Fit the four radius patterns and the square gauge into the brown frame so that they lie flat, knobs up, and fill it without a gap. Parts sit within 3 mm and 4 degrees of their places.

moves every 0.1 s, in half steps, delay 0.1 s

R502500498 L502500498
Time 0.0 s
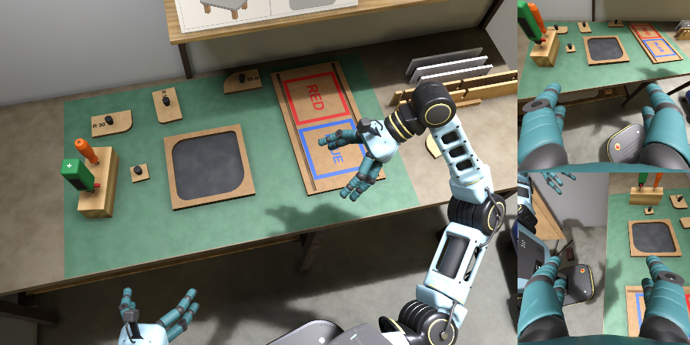C565 R543692343431568474474510596112t519434631i519566631m481566631r481434631e621711326 L451709277509560579599489497112t519566631i519434631m481434631r481566631e427725179

R502494498 L502494498e500494500
R502478498e500480500 L502480498e500480502
R502460498e498462500 L502460498e498464502
R500448498e496450501 L502448498e497454506
R500448498e498450500 L502446498e497452506
R502456498e502456500 L500456500e501452496
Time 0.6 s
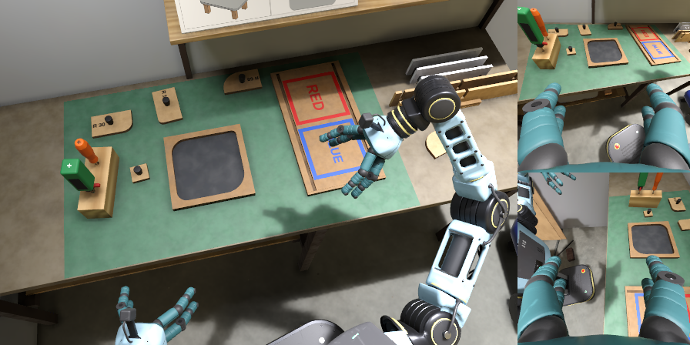C565 R543685343431568474474510596112t519434631i519566631m481566631r481434631e620704326 L451702277509561579599489497112t519566631i519434631m481434631r481566631e427718180

R502474500e502472500 L500474500e501466494
hold
hold
L502498498
hold
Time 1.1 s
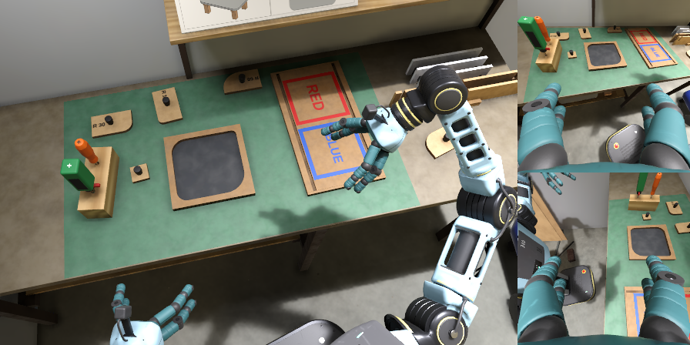C565 R543681344431568474474510596112t519434631i519566631m481566631r481434631e621700326 L451698277509561579599489497112t519566631i519434631m481434631r481566631e427714179

hold
hold
B504499493
B513497481
B523495466
B532493453
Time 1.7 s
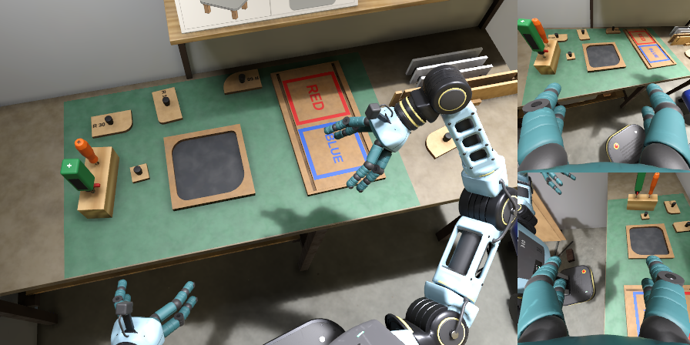C565 R546680346430568477477510597112t519434631i519566631m481566631r481434631e625700327 L452697283512560579599489494112t519566631i519434631m481434631r481566631e424714191

R501502506 B539491442
R502500502 B545489434
B548487428
B550487425
B549487426
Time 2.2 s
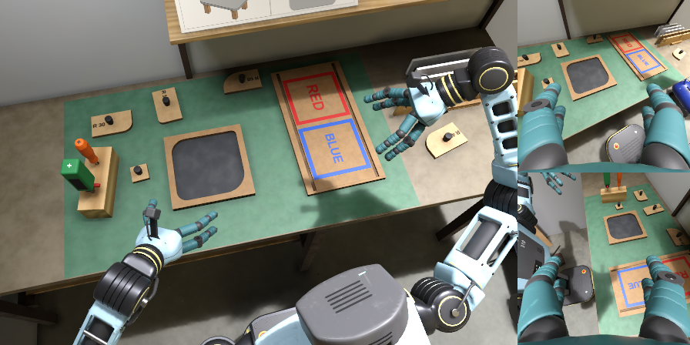C565 R570681367427568493501510599112t519434631i519566631m481566631r481434631e643700329 L464698328530561574595489471112t519566631i519434631m481434631r481566631e415714246

B546488431
B542489438
B536491447
B527494459
B517496474
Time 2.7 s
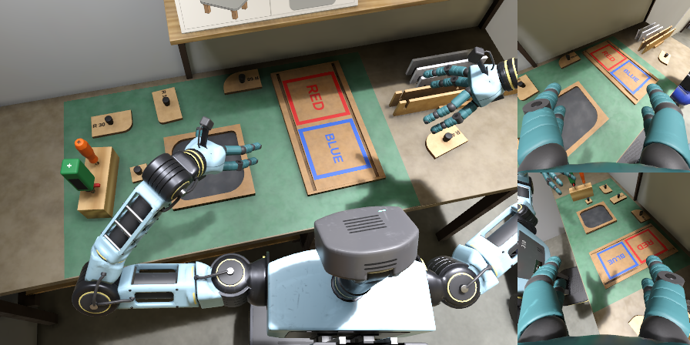C565 R599681381427568510524511597112t519434631i519566631m481566631r481434631e660700327 L487698367546561565586489450112t519566631i519434631m481434631r481566631e419714294

B508498488
hold
hold
hold
hold
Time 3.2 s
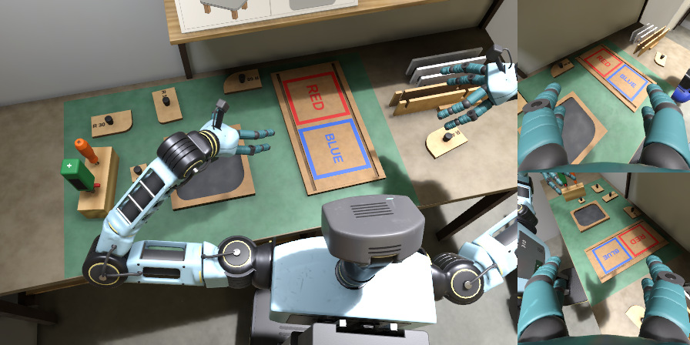C565 R603681381428568513527510596112t519434631i519566631m481566631r481434631e661700326 L490697371548560564584489447112t519566631i519434631m481434631r481566631e420714299

hold
hold
hold
hold
hold
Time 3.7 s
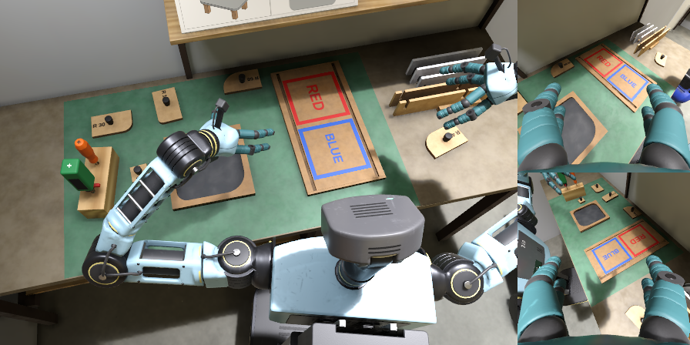C565 R603681381428568513527510596112t519434631i519566631m481566631r481434631e661700326 L491698371548561564584489447112t519566631i519434631m481434631r481566631e420714299

L485506506500494500500t500495500i500505500m500505500r500495500
L467512512498486502500t500488500i500512500m500512500r500488500
L437524526499474504500t500488500i500512500m500512500r500488500
L412534538497462504500t500489500i500511500m500511500r500489500
L395540546497456504500t500489500i500511500m500511500r500489500
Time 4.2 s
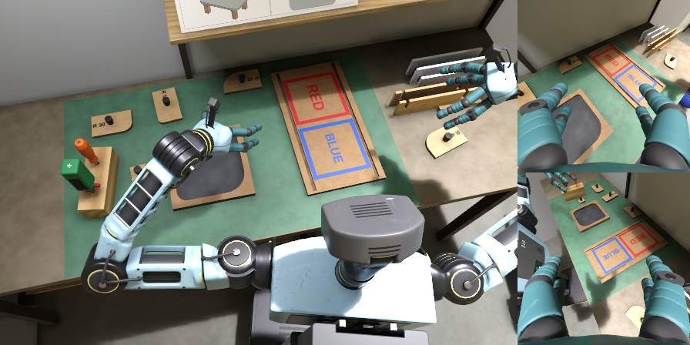C565 R603681381428568513527510596112t519434631i519566631m481566631r481434631e661700326 L481701376539562568590490458091t519553631i519446631m481446631r481554631e421713292

L389542549495452505500t500489500i500511500m500511500r500489500
L387544549495452507500t500489500i500511500m500511500r500489500
L388544551495450507500t500489500i500511500m500511500r500489500
L388544551495450507500t500489500i500511500m500511500r500489500
L387544549495450505500t500488500i500511500m500511500r500489500e501488506
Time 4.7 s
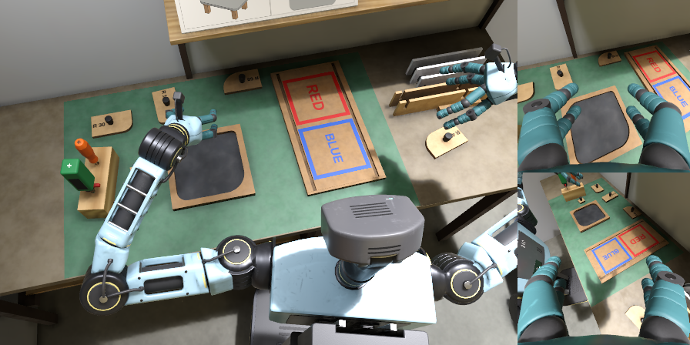C565 R603681381428568513527510596112t519434631i519566631m481566631r481434631e661700326 L457711387511566574599492492059t519537631i519461631m481461631r481539631e422710285

L387544549495450505500t500495500i500511500m500511500r500489500e498490518
L385544549495450505500t500495500i500505500m500505500r500495500e496496529
L386544551495450505500t500499500
L386546551494450503500t500493499i500507499m500507499r500493499
L388546551494450503500t500499499i500502499m500502499r500498499
